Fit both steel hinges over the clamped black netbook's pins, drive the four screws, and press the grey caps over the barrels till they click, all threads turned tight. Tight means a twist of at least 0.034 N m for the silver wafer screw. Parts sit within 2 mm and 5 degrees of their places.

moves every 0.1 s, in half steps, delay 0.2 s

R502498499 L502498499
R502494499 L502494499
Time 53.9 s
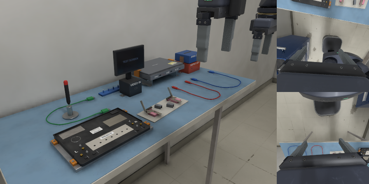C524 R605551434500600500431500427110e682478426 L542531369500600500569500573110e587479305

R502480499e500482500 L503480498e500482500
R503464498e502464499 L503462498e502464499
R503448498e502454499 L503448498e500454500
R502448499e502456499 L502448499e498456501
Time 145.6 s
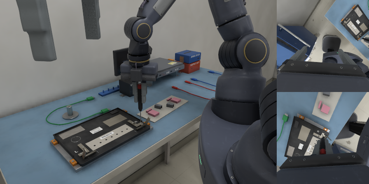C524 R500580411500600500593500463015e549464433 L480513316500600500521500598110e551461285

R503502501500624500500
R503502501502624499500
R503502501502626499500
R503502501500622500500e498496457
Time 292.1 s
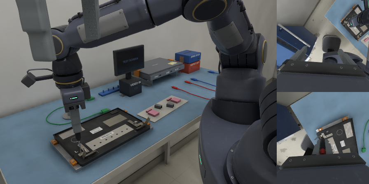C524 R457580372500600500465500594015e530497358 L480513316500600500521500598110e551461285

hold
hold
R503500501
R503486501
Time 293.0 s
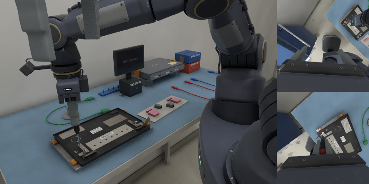C524 R457573372500600500475500597015e532495358 L480513316500600500521500598110e551461285

R464492594500486500500
R455498618498482501500e440506564
R452498626498478501500
R451500632500478500500
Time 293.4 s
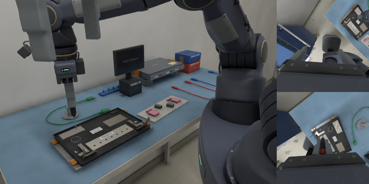C524 R452566384500600500469500595015e527492366 L480513316500600500521500598110e551461285

R450500630501480502500
R451500627501480502500
R451498627499480503500
R456502617498480501500
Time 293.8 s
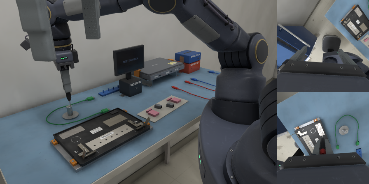C524 R441566410500600500454500589015e513495383 L480513316500600500521500598110e551461285

R464506599500484500500
R476516567501488502500
R488526535
R496524514
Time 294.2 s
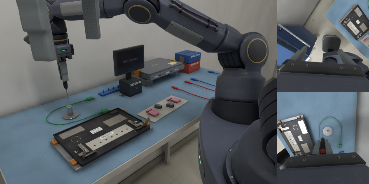C524 R431567435500600499443501582015e503503405 L480513316500600500521500598110e551461285

R500516504500500500500
hold
hold
hold
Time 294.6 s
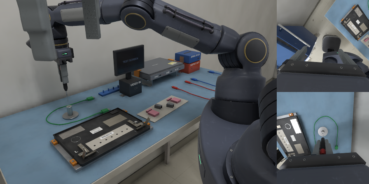C524 R429572440500600499441500580015e501507409 L480513316500600500521500598110e551461285

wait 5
R503506501
R504514500e496512493
R504520500
R502518499
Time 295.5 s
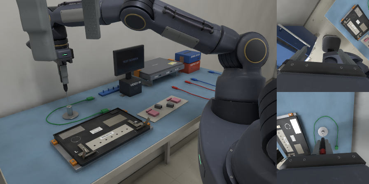C524 R429572440500600499441500580015e501507409 L480513316500600500521500598110e551461285

R503516501
R504516502
R503512501
hold
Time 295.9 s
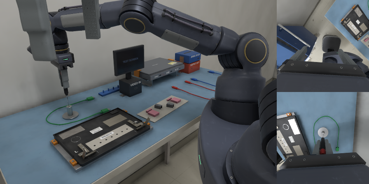C524 R429577439500600499441500580015e501509408 L480513316500600500521500598110e551461285

R503500501
hold
R503498501
hold
R503500501
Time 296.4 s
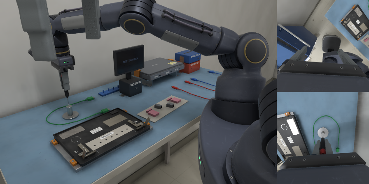C524 R429578439500600499441500580015e500510407 L480513316500600500521500598110e551461285

R503502501
R503508501
R503518501
R503526501
R503526501
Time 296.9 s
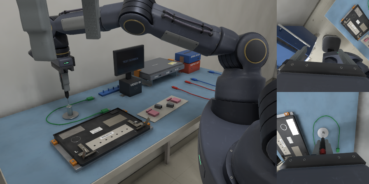C524 R429580440500600499441500580015e500510407 L480513316500600500521500598110e551461285

R502522499
R502514499
R502508499
hold
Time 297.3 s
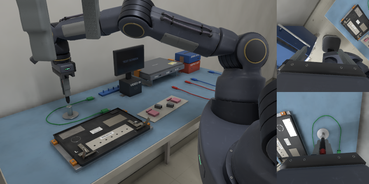C524 R429585439500600499441500580015e499512407 L480513316500600500521500598110e551461285

hold
R503498501
hold
R503498501500500500530
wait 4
